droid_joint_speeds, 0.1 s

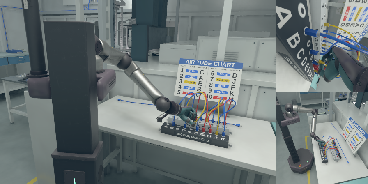R joints 18 107 -53 95 17 -51 -2, 259 -532 77, -29 -79 -54, 94 -34 0, 1, tips 18 35 106, 19 57 108, 6 45 62, -10 43 56, -22 42 51. Torso joints 882. Base. Camera -752 -289 554, 95 8 -29, 9 -100 2

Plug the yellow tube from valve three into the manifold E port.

[-0.01, 0.05, 0.04, -0.04, 0.07, 0.01, -0.04, 1.00, 0.000, 0.000, 0.000, 0.000, 0.000, 0.000, 0.000, 0.000, 0.000, 0.000, 0.000, 0.000, 0.000, 0.000, 0.000, 0.001, 0.000, 0.000, 0.00]
